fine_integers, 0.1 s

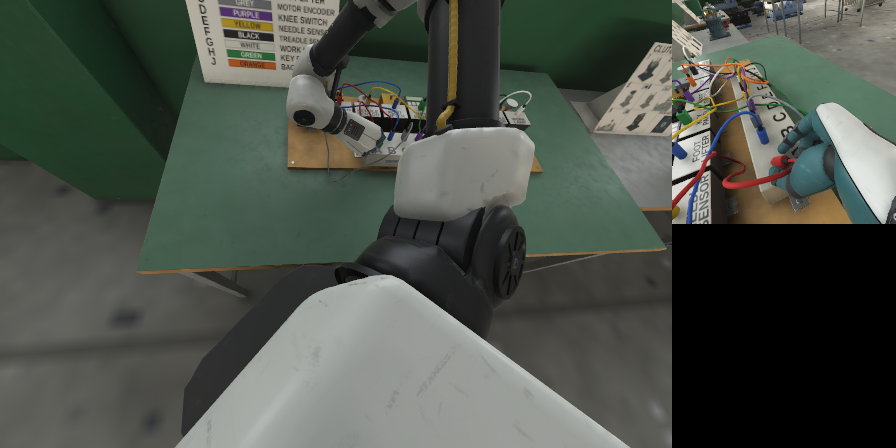R 288 -509 83, 1 -71 -70, -100 -8 6, 8, tips 15 30 124, 15 63 126, 6 43 74, -9 40 66, -22 39 59. Base. Head -50 60. Camera 108 -56 524, 18 -38 -91, -76 -64 12
28769,-50884,8341,18331,-16560,7096,819,1481,3004,12403,1511,6309,12579,635,4336,7392,-949,3973,6584,-2163,3931,5933,0,0,0,-8746,10467

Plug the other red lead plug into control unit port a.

28754,-50710,8131,18330,-16558,7095,252,1479,3342,12402,1611,5709,12579,626,4339,7372,-952,3997,6529,-2149,3924,5931,1,-4,0,-8747,10457
